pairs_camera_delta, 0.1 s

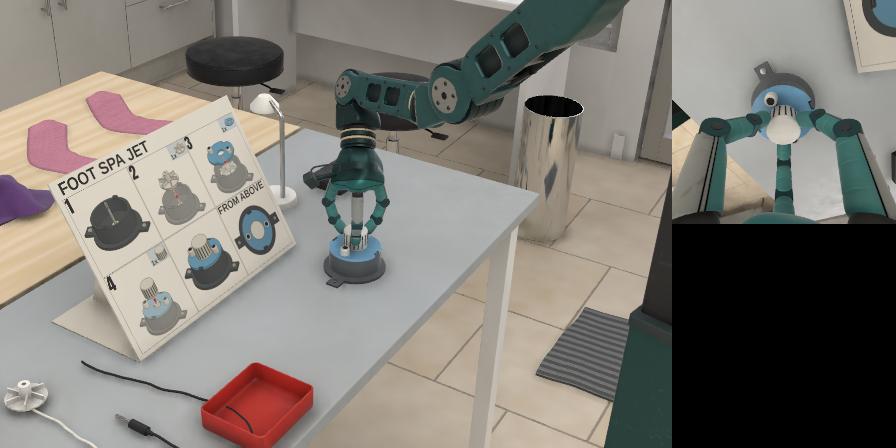R 34 10 1642, -2 87 50, -1 -50 87, 35, tips 0 -26 152, 21 12 152, -23 13 152. Base. Camera 899, 2 -87 -50

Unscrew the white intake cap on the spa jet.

position x=+1 y=-1 z=+1 rotation rx=+0.5 ry=-23.6 rz=-14.1 grip=-15 thumb thumb_x=+0 thumb_y=+25 thumb_z=-12 index index_x=-30 index_y=-17 index_z=-19 middle middle_x=+32 middle_y=-17 middle_z=-19 | base forward=+0 left=+0 turn_left=+0.0
